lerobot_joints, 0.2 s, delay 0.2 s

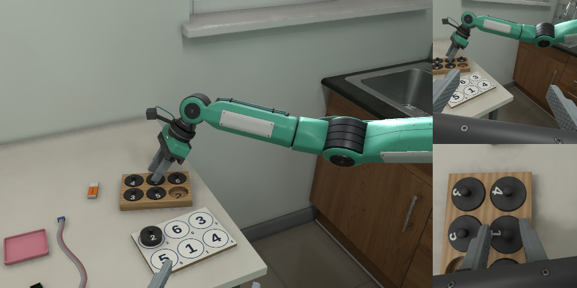R joints 63 21 -28 39 52 -69 146, 882 -332 849, 45 29 -84, 53 -85 0, 36. L joints 39 31 -15 95 -66 78 -57, 611 153 1065, 1 -99 -13, -100 0 -6, 110. Torso joints 598. Camera 526 523 1521, 19 -83 -53, -97 -24 3
{"right_j1.pos": 62.7, "right_j2.pos": 20.7, "right_j3.pos": -27.9, "right_j4.pos": 39.4, "right_j5.pos": 52.3, "right_j6.pos": -69.1, "right_j7.pos": 145.9, "right_grip.pos": 33, "left_j1.pos": 38.8, "left_j2.pos": 30.9, "left_j3.pos": -15.4, "left_j4.pos": 95.3, "left_j5.pos": -65.8, "left_j6.pos": 78.2, "left_j7.pos": -56.7, "left_grip.pos": 100, "t1.pos": 598.5}

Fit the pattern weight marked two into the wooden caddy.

{"right_j1.pos": 62.9, "right_j2.pos": 23.2, "right_j3.pos": -28.5, "right_j4.pos": 49.7, "right_j5.pos": 55.1, "right_j6.pos": -77.3, "right_j7.pos": 146.3, "right_grip.pos": 33, "left_j1.pos": 38.8, "left_j2.pos": 30.9, "left_j3.pos": -15.4, "left_j4.pos": 95.3, "left_j5.pos": -65.8, "left_j6.pos": 78.2, "left_j7.pos": -56.6, "left_grip.pos": 100, "t1.pos": 598.2}
